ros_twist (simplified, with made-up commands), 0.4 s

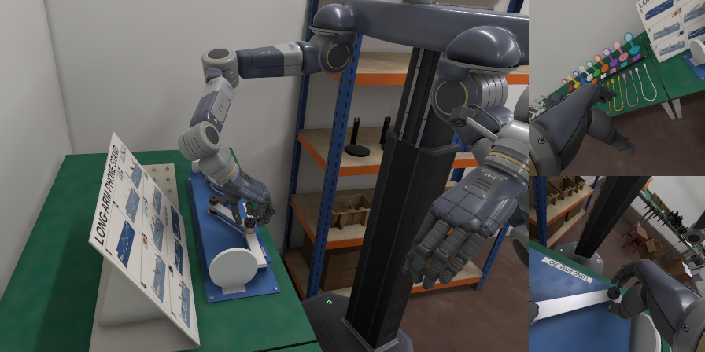R 409 -24 97, 0 1 -100, -93 38 0, 34, tips 15 22 124, 24 71 125, 6 71 126, -10 40 62, -21 39 57. L 337 398 279, 0 0 -100, -100 0 0, 96, tips 15 12 123, 21 -106 124, 4 -106 125, -13 -107 122, -28 -104 102. Base. Camera 781 629 613, -47 -75 -47, -87 50 6

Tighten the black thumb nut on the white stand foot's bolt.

right_twist: {linear: {x: 0.000, y: -0.001, z: 0.001}, angular: {x: -0.01, y: 0.01, z: 1.76}}
right_gripper: {position: 0.024}
right_thumb: {thumb_x: 0.000, thumb_y: 0.014, thumb_z: 0.000}
right_index: {index_x: 0.000, index_y: -0.013, index_z: 0.000}
right_middle: {middle_x: 0.000, middle_y: -0.016, middle_z: -0.002}
right_ring: {ring_x: 0.000, ring_y: -0.001, ring_z: 0.007}
right_little: {little_x: -0.001, little_y: 0.001, little_z: 0.003}
left_twist: {linear: {x: 0.000, y: 0.000, z: 0.000}, angular: {x: 0.00, y: 0.00, z: 0.00}}
left_gripper: {position: 0.096}
left_thumb: {thumb_x: 0.000, thumb_y: 0.000, thumb_z: 0.000}
left_index: {index_x: 0.000, index_y: 0.000, index_z: 0.000}
left_middle: {middle_x: 0.000, middle_y: 0.000, middle_z: 0.000}
left_ring: {ring_x: 0.000, ring_y: 0.000, ring_z: 0.000}
left_little: {little_x: 0.000, little_y: 0.000, little_z: 0.000}
cmd_vel: {linear: {x: 0.000, y: 0.000}, angular: {z: 0.000}}
